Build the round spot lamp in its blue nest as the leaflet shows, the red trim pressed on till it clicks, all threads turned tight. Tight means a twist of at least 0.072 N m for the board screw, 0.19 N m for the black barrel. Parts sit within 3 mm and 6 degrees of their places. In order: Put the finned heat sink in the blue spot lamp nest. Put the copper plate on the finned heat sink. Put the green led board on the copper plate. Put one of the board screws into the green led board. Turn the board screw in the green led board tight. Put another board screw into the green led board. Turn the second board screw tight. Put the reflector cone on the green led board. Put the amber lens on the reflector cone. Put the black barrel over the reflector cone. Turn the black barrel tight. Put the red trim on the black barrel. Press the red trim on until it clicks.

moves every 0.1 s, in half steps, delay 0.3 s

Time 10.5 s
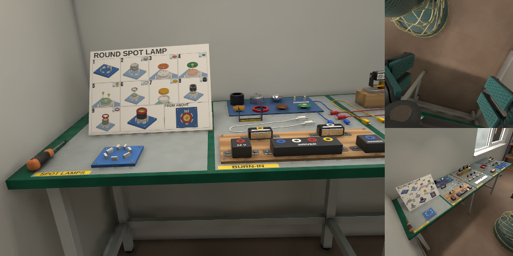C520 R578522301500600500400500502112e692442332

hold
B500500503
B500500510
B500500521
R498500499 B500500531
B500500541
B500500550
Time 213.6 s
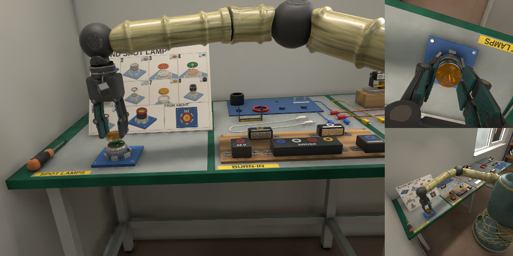C520 R441568442500600500400500508042e562508446

R500502500
R500502500500500500500
hold
hold
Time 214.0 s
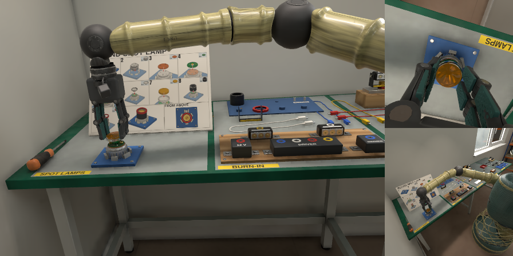C520 R441568442500600500400500508056e562508446

hold
R500486500
R504474500500500500516
R525472503
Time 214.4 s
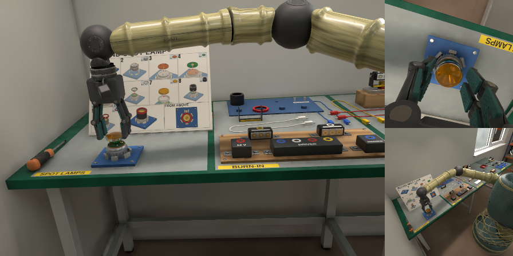C520 R441569442500600500400500508056e562508446

R548480510
R570486518
R586492520
R600496524
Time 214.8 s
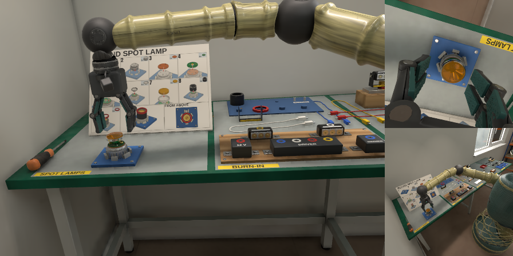C520 R447564443500600501400500508072e568505449

R612498526
R618500526e612498554
R620500527
R618500526
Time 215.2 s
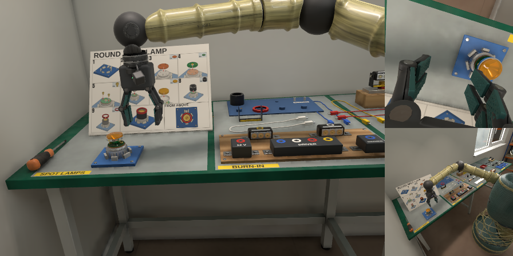C520 R471562449499600501400499508072e589501461

R620500527
R619500531
R618500539
R613500546497498497500
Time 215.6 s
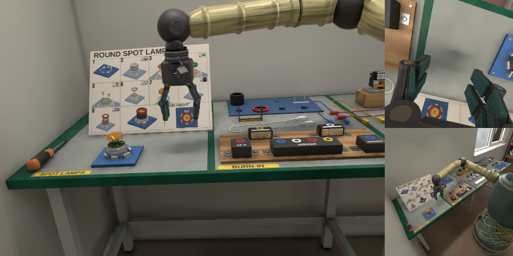C520 R494563454499600501400499508072e614501470

R608500552
R601502565e604518508
R595500575e597522505
R583500590e581520501
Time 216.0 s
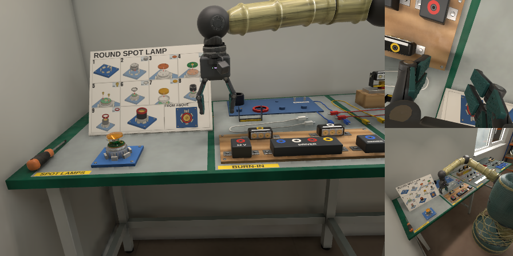C520 R519562464499600500400499507072e640502474

R568500597e563514498
R549500607e539514500
R533500614e519512501
R517500618e494514504
